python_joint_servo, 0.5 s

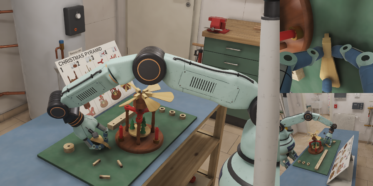R joints -26 61 56 -24 88 -7, 505 161 40, -28 -53 -80, 66 50 -56, 43, tips 0 -12 146, 13 9 147, -52 31 146. Torso joints 274. Base. Camera -161 903 738, 50 -75 -44, -83 -56 2
arm.servo_j([-0.455, 1.067, 0.974, -0.420, 1.534, -0.120])
arm.gripper.move(0.043)
arm.move_thumb(0.000, -0.012, 0.146)
arm.move_index(0.013, 0.009, 0.147)
arm.move_middle(-0.052, 0.031, 0.146)
torso.move(0.274)
base.move(0.000, 0.000, 0.000)

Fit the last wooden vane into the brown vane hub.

arm.servo_j([-0.456, 1.031, 0.982, -0.417, 1.562, -0.134])
arm.gripper.move(0.041)
arm.move_thumb(0.000, -0.017, 0.148)
arm.move_index(0.009, 0.005, 0.146)
arm.move_middle(-0.052, 0.029, 0.147)
